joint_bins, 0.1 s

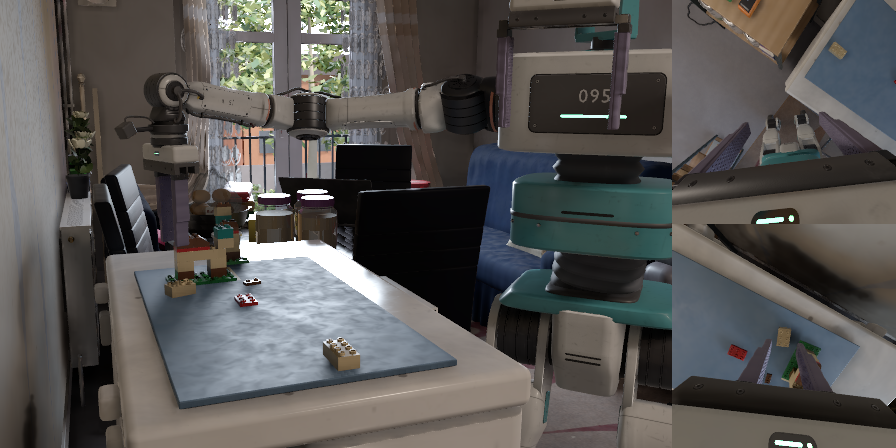R joints 60 79 -45 61 -102 101 2, 386 -668 120, 0 1 -100, -40 -92 -1, 46. L joints 122 9 -84 84 121 -103 81, 373 -15 339, 0 0 -100, 0 -100 0, 128. Torso joints 380. Base. Camera 1314 152 371, -87 -46 -19, -47 88 0

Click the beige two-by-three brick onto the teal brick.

121 127 126 127 131 120 128 91 128 128 128 128 128 128 128 255 128 128 128 128
